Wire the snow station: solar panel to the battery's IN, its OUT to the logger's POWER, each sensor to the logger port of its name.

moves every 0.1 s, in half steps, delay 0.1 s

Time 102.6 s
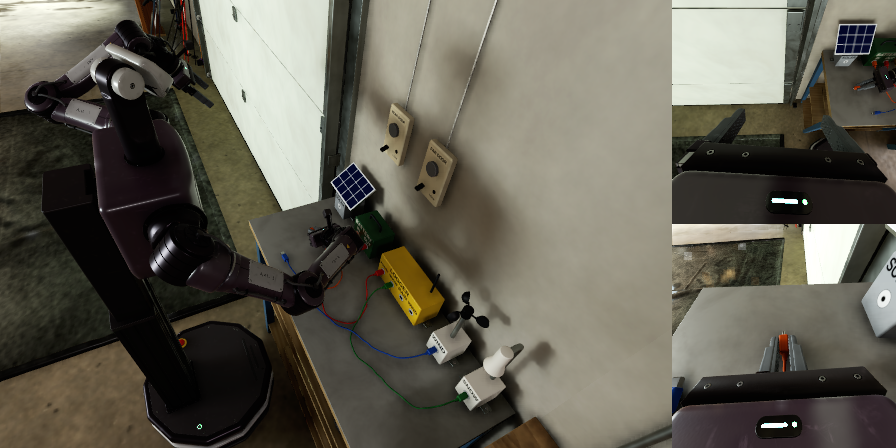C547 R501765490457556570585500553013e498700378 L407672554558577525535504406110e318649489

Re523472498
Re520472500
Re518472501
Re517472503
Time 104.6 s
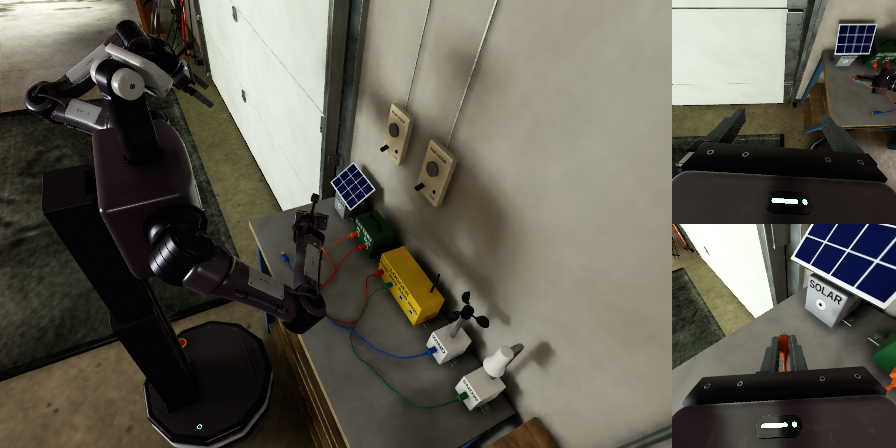C547 R504754500517556581598500480013e498701368 L407672554558577525535504406110e318649489

R503502520500536500500
R503502520502536499500
R504502519502536499500
R509502519500536500500
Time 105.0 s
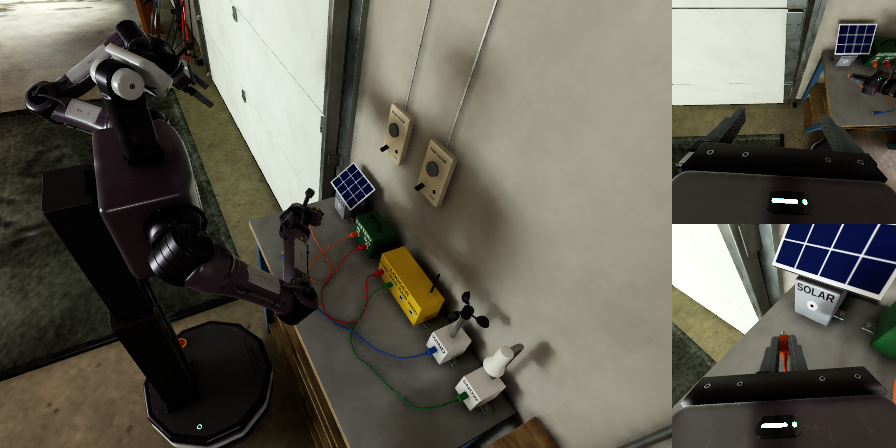C547 R504755506538556574589500454013e493706377 L407672554558577525535504406110e318649489

R512502516500536500500
R517502513500536500500
R521504509500536500500
R526502506500534500500
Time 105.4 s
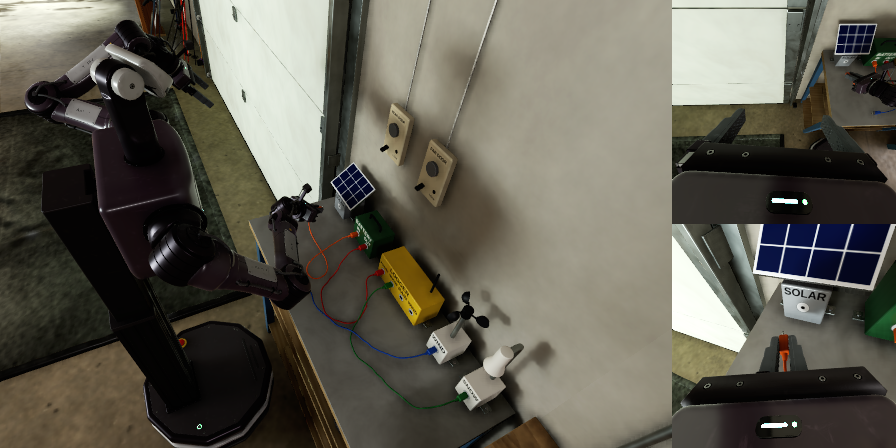C547 R508756510558557558571501429013e487707392 L407672554558577525535504406110e318649489

R527502503499534498500
R523500501500530500500
R521498502502526499500
R522498504502520499500
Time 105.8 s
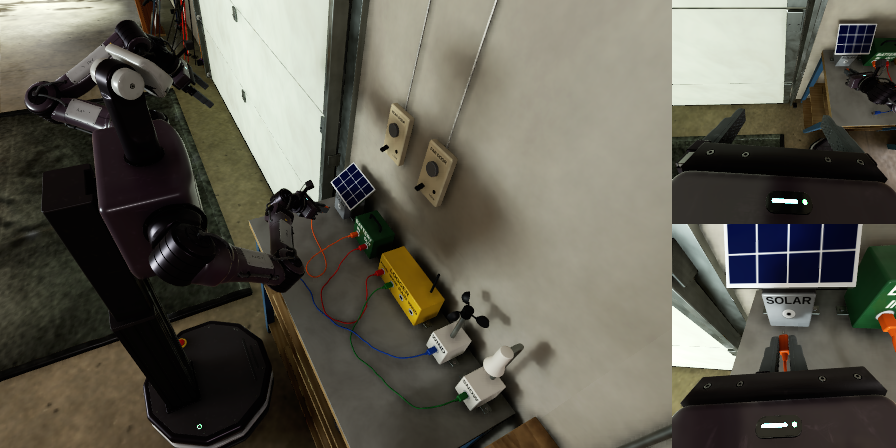C547 R513757511569557544554500416013e484706400 L407672554558577525535504406110e318649489

R522498506500512500500
R515498504500506500500
hold
hold
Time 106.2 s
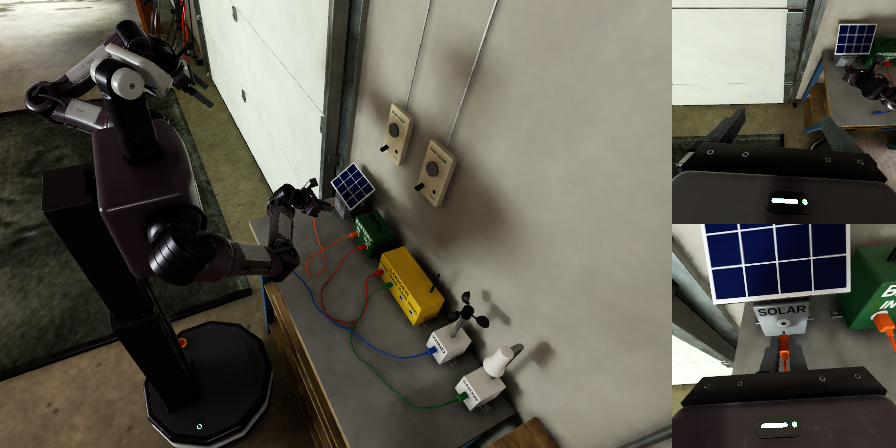C547 R517757513574557536544500410013e481705406 L407672554558577525535504406110e318649489

hold
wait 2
R499498496
hold
hold
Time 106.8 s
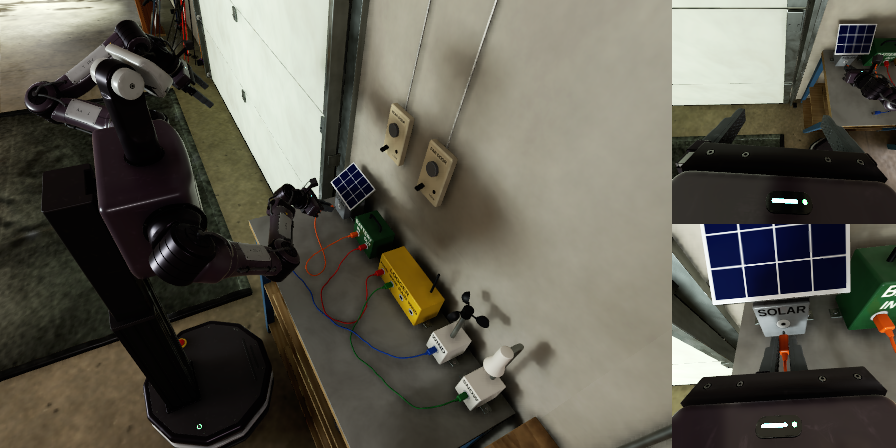C547 R517757513574556537544500410013e481705405 L407672554558577525535504406110e318649489

R498498497
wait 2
R504498499
R508498501
R511498505498500501500
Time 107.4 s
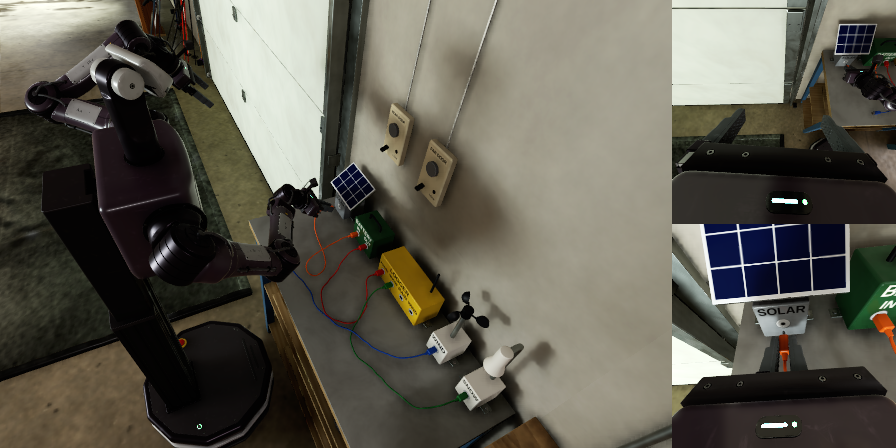C547 R518757513574556537544500410013e481704405 L407672554558577525535504406110e318649489

R511498505
R512496503
R511496502
R508498501
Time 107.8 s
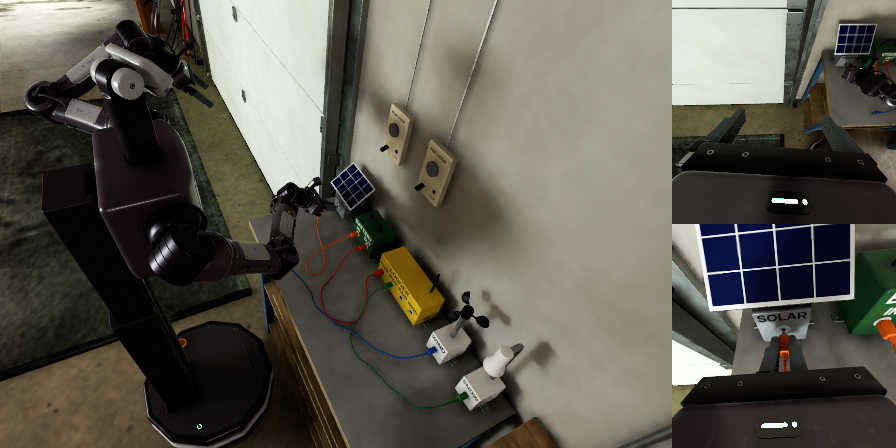C547 R520757514574557536544500410013e480704407 L407672554558577525535504406110e318649489

R508498501
hold
hold
hold
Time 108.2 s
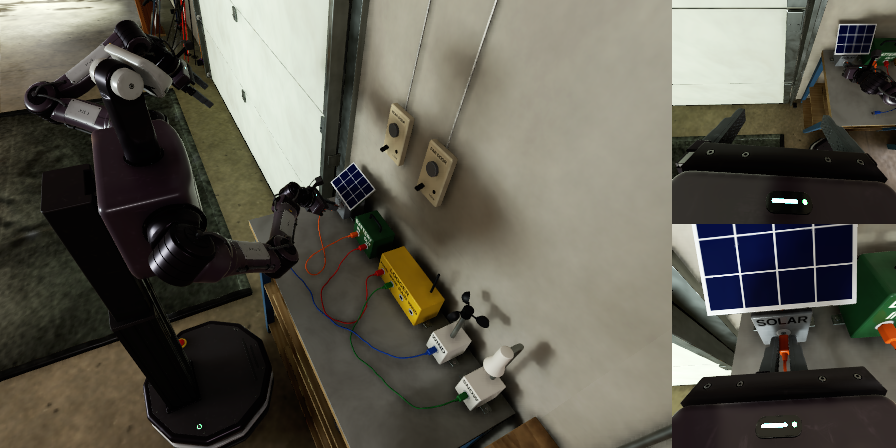C547 R522757515573558536544499410013e480704408 L407672554558577525535504406110e318649489

R510496503
R515496504
R519496506
R523496508
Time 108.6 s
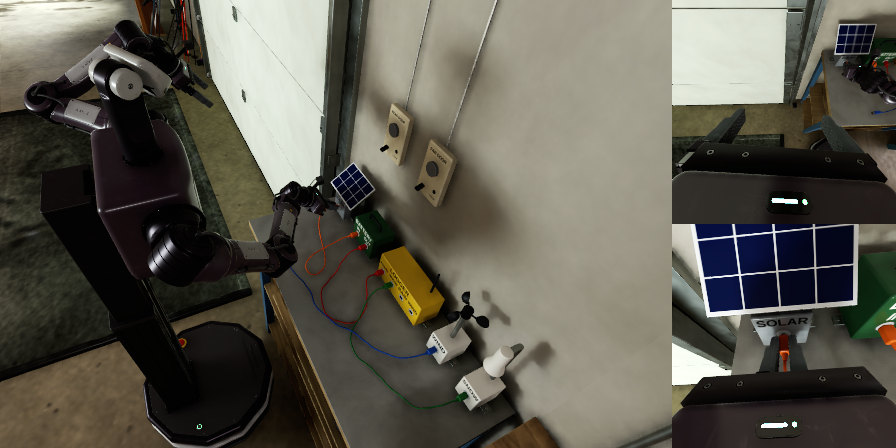C547 R522757515573558536544499410013e479703408 L407672554558577525535504406110e318649489

R527496510
R531496512
R527496510
hold
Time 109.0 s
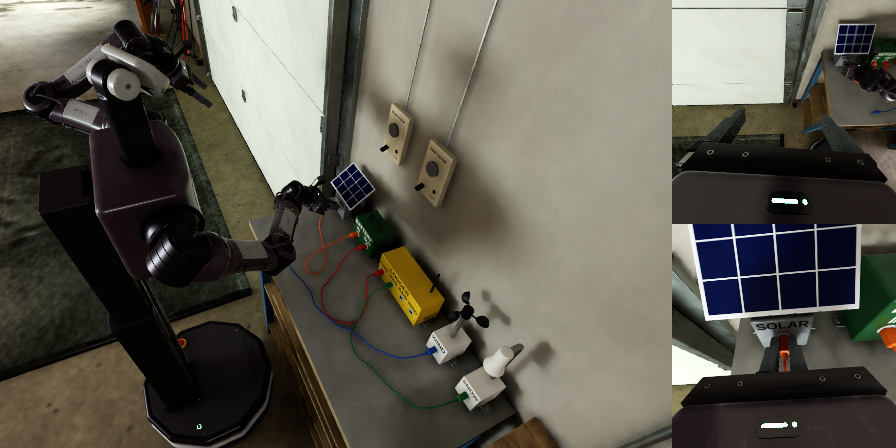C547 R523757516573559535544499410013e479703410 L406672554558577525535504406110e318649489

hold
hold
R511496502
R498496497505500496517
R495496496
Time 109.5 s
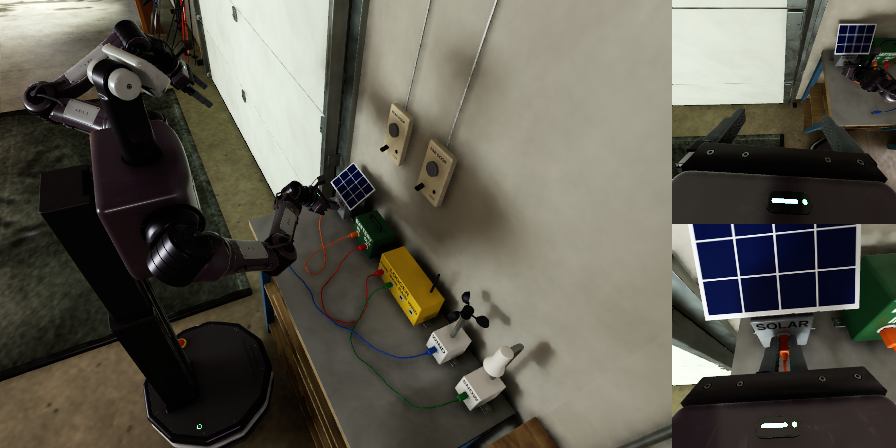C547 R523757516573558535544499410013e479703409 L407672554558577525535504406110e318649489

hold
hold
hold
hold
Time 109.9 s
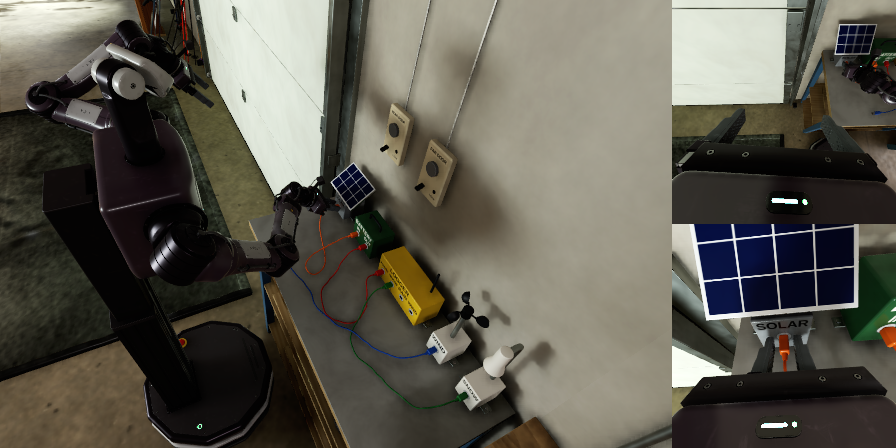C547 R523757516574557536544500410030e480703408 L407672554558577525535504406110e318649489

R496496495
R485480489500496500500
R468464484500490500500
R461460477499480498500
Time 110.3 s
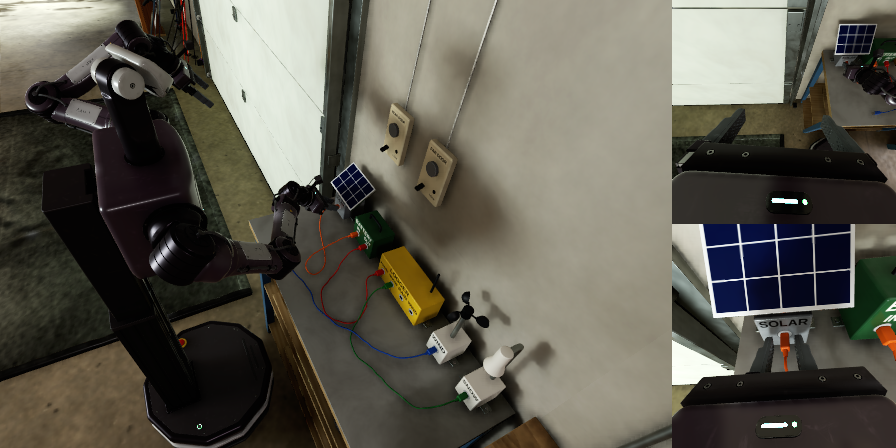C547 R520754515573557538546500411030e481703406 L407672554558577525535504406110e318649489

R457464472497472500506
R461470467498466501500
R462474461498464501500
R463480455498464501500
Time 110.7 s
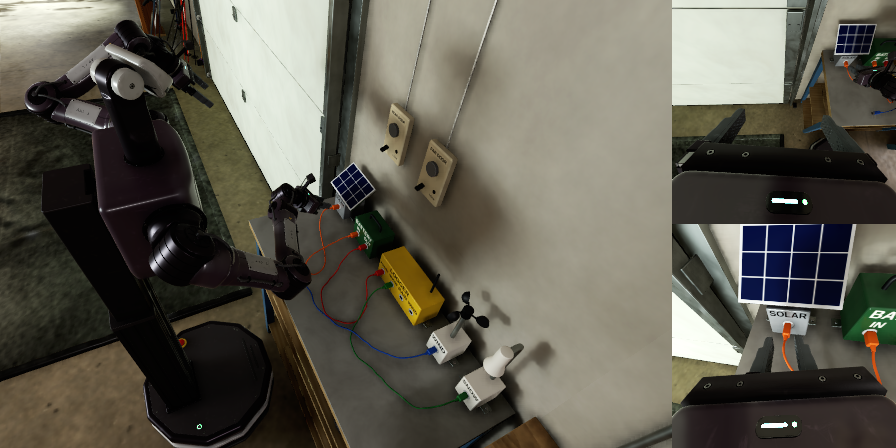C547 R511747508563558552565499424035e489705393 L407672554558577525535504406110e318649489

R464488450500464500500
R468494446500462500500e504510410
R472500444498462501500
R473504443498464501500
